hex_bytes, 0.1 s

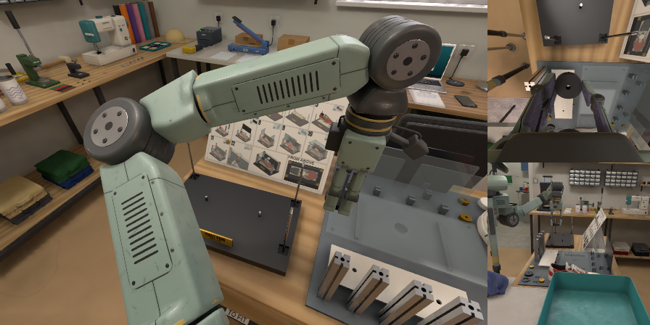R 180 321 291, 1 100 0, 39 0 92, 45. Base. Head -4 40. Camera 538, 0 64 77, 100 0 0

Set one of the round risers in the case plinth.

9348197FD800800800B45800800800800800
